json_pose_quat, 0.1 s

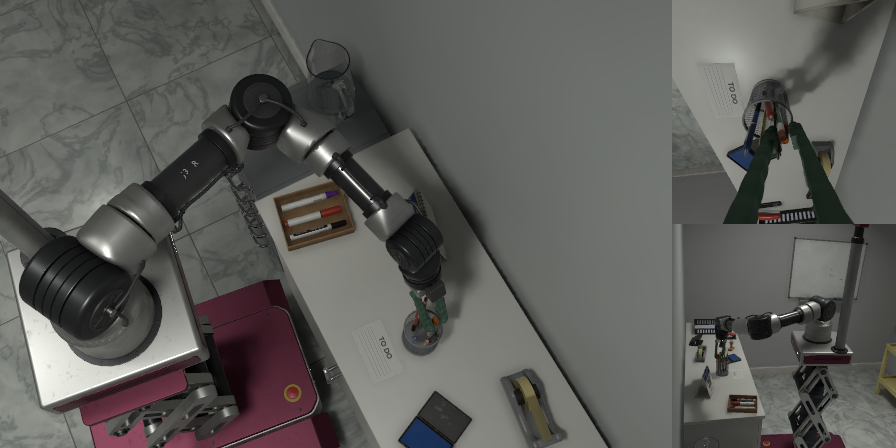R 579 -161 125, 8 -33 -94, 97 24 0, 14. Camera 330 -436 1561, 9 35 -93, 94 -35 -4
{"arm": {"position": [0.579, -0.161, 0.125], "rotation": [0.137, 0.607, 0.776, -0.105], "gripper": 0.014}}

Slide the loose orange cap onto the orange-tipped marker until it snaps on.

{"arm": {"position": [0.579, -0.160, 0.127], "rotation": [0.135, 0.607, 0.776, -0.106], "gripper": 0.008}}
